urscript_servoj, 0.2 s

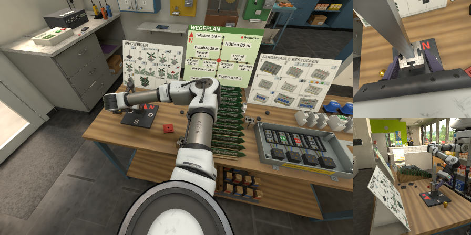R joints 21 94 -104 106 -136 85 106, 813 209 926, 70 -16 -69, -22 -98 0, 61. Torso joints 675. Base. Camera 247 -1 1463, 65 -1 -76, -2 -100 0
servoj([0.3708, 1.6461, -1.8223, 1.8559, -2.3717, 1.4773, 1.8481])
rq_move(114)
set_torso([0.675])
set_base([0.000, 0.000, 0.0000])

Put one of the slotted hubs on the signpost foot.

servoj([0.3714, 1.6496, -1.8183, 1.8643, -2.3679, 1.4845, 1.8507])
